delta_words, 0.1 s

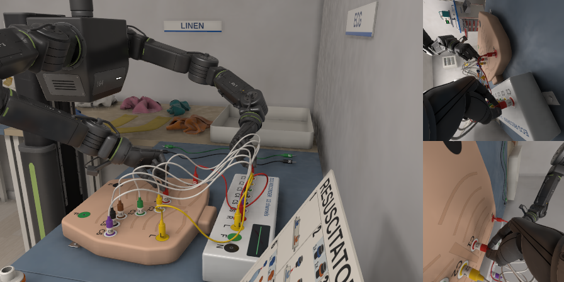R -111 353 759, 63 66 -42, 54 2 84, 0, tips 11 31 104, 15 44 104, 5 37 54, -8 36 48, -19 35 43. L 104 333 849, 39 63 -67, 89 -6 45, 0, tips 12 -32 104, 14 -46 105, 6 -37 53, -9 -35 48, -18 -35 44. Base. Camera 431, 0 30 95, 100 0 0

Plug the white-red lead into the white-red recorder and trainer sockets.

R left 1 up 1 away 2 tipaway 0 open 18t502486501i498518501m500499506r500498506l501498503 L up 1 away 2 tipaway 0 open 17t500515500i499484500m499501507r500501505l501501505 B500500500
